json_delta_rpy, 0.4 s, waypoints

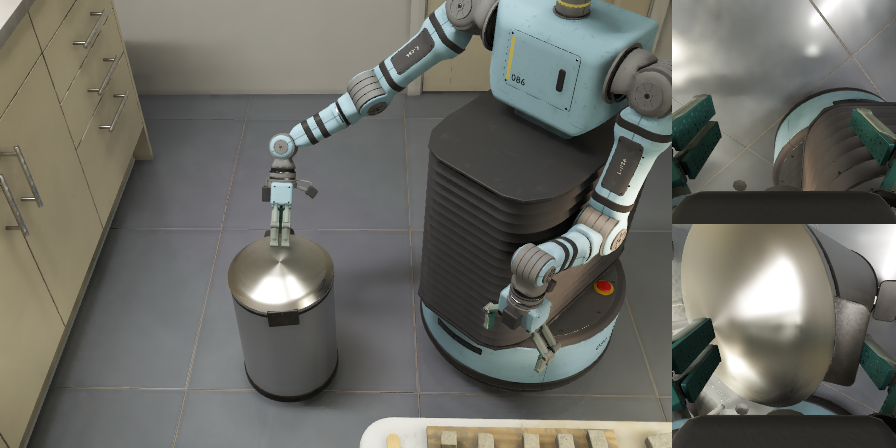R 466 -391 371, 45 38 -81, -49 -65 -58, 120. L 356 212 437, 0 0 -100, 0 -100 0, 120. Camera 1189 646 1614, -48 -55 -69, -73 68 -3

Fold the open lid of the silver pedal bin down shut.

{"right": {"position": {"x": -0.2, "y": -1.3, "z": -9.3}, "rotation": {"roll": -1.5, "pitch": -0.8, "yaw": -0.8}}, "left": {"position": {"x": -0.1, "y": 0.2, "z": -0.4}}}
